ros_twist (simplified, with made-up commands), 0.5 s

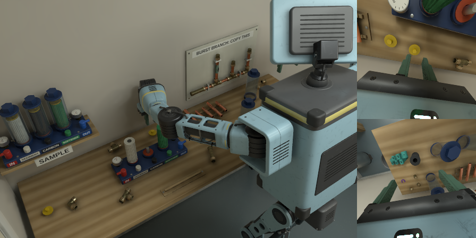R 402 -332 270, 0 1 -100, 0 100 1, 110. L 600 363 101, 1 2 -100, 1 100 2, 30. Base. Camera -504 877 1190, 64 -39 -67, -54 -84 -2

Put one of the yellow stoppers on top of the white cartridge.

right_twist: {linear: {x: 0.000, y: 0.000, z: 0.000}, angular: {x: 0.00, y: 0.00, z: 0.00}}
right_gripper: {position: 0.110}
left_twist: {linear: {x: 0.003, y: -0.007, z: -0.083}, angular: {x: 0.00, y: 0.01, z: 0.00}}
left_gripper: {position: 0.030}
cmd_vel: {linear: {x: 0.000, y: 0.000}, angular: {z: 0.000}}
